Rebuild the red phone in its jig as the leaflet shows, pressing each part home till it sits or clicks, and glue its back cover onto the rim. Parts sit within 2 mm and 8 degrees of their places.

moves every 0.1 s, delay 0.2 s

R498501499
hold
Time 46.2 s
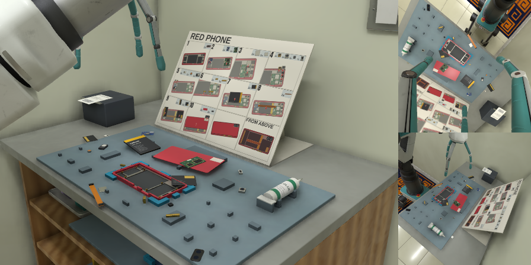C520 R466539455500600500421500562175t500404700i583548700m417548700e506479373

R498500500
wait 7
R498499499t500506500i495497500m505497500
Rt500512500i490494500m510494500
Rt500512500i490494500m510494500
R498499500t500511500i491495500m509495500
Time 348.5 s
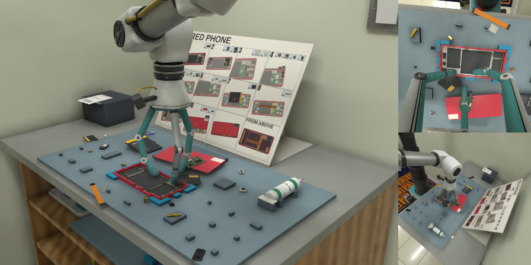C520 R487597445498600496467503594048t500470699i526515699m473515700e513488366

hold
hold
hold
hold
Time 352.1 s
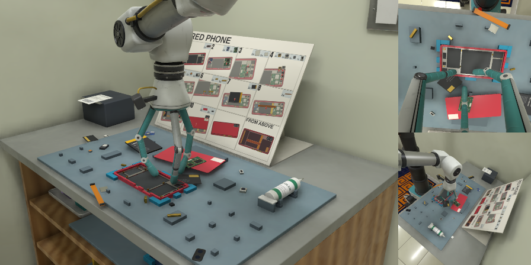C520 R487597445498600496467503594048t500470699i526515699m473515700e513488366

hold
hold
hold
hold
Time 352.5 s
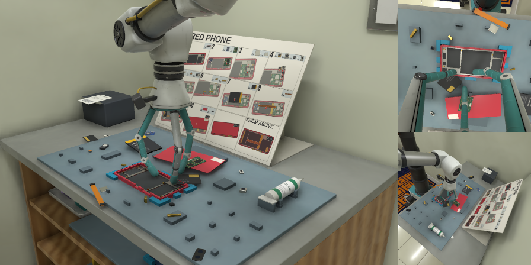C520 R487597445498600496467503594048t500470699i526515699m473515700e513488366

hold
hold
hold
hold
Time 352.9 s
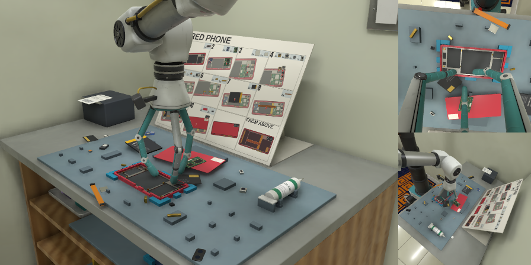C520 R487597445498600496467503594048t500470699i526515699m473515700e513488366

hold
hold
hold
hold
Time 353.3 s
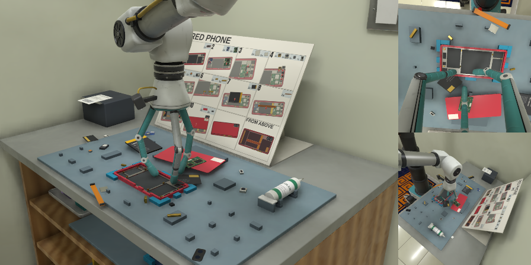C520 R487597445498600496467503594048t500470699i526515699m473515700e513488366

hold
hold
Rt500493503
hold
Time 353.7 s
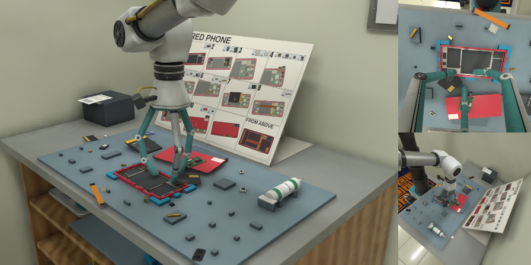C520 R487597445498600496467503594048t500470699i526515699m473515700e513488366

hold
hold
hold
hold
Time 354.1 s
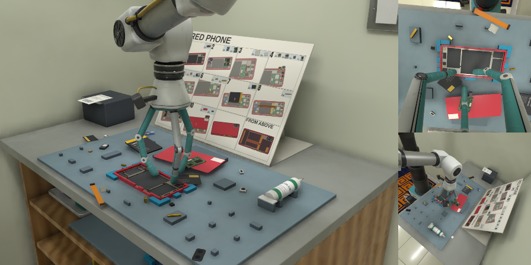C520 R487597445498600496467503594048t500470700i526515699m473515700e513488366

Rt500493502
hold
hold
hold
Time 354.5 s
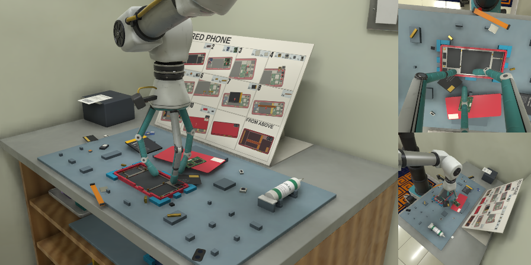C520 R487597445498600496467503594048t500470700i526515699m473515700e513488366

Rt500493501
hold
hold
hold
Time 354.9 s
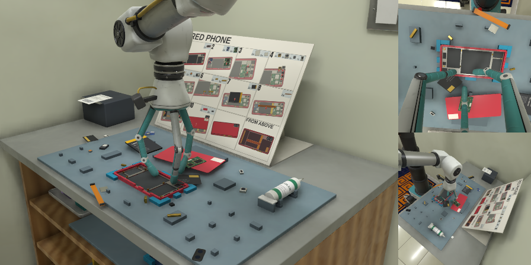C520 R487597445497600496467503594048t500470699i526515699m473515700e513488366

hold
hold
hold
Rt500493503
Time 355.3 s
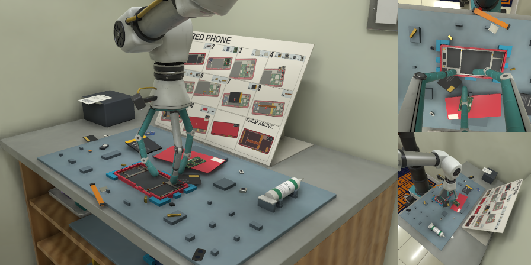C520 R487597445497600496467503594048t500470699i526515699m473515700e513489366

hold
hold
hold
hold
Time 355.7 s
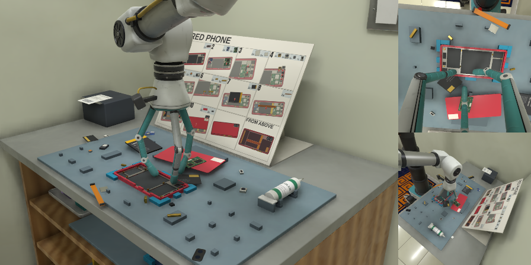C520 R487597445498600496467503594048t500470700i526515699m473515700e513488366

hold
hold
hold
hold
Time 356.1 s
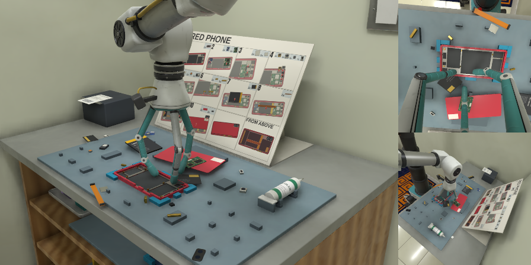C520 R487597445498600496467503594048t500470700i526515699m473515700e513488366

hold
hold
hold
hold
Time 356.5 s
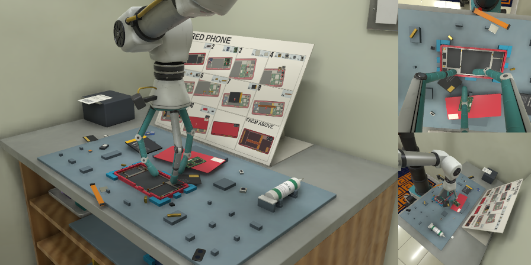C520 R487597445498600496467503594048t500470700i526515699m473515700e513488366

hold
hold
hold
hold
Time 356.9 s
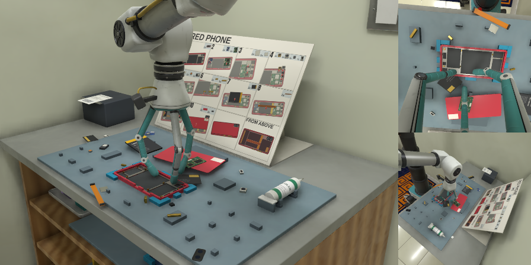C520 R487597445498600496467503594048t500470700i526515699m473515700e513488366

hold
hold
Rt500493502
hold
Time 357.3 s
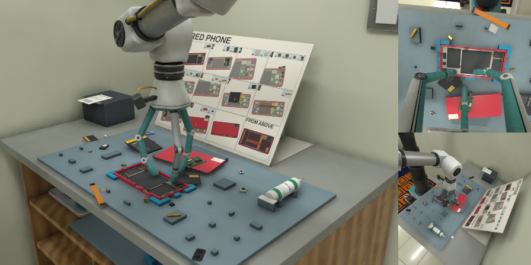C520 R487597445498600496467503594048t500470700i526515699m473515700e513488366

hold
hold
hold
hold
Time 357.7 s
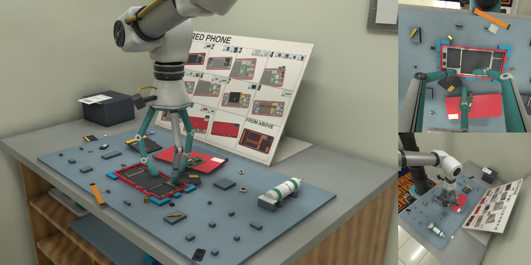C520 R487597445498600496467503594048t500470700i526515699m473515700e513488366

Re500500500
R502510496
hold
hold
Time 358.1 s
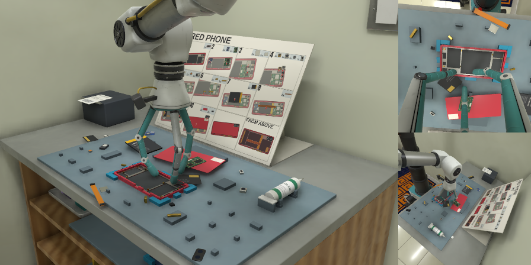C520 R487597445498600496467503594048t500470700i526515699m473515700e513488366

hold
R502510495
hold
hold
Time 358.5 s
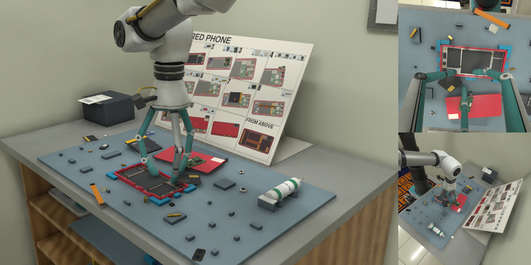C520 R487597445498600496467503594048t500470700i526515699m473515700e513488366

Rt500492502
hold
hold
Rt500491502
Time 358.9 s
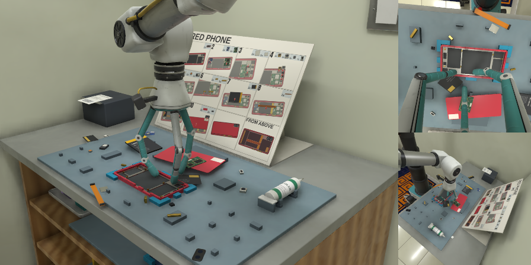C520 R487597445498600496467503594047t500471699i526515699m473515700e513488366

hold
hold
hold
hold
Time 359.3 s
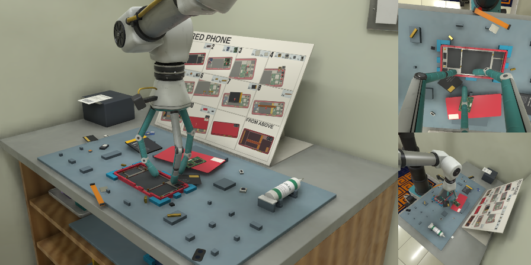C520 R487597445497600496467503594047t500471699i526515699m473515700e513488366

hold
Rt500491502
hold
Rt500490503
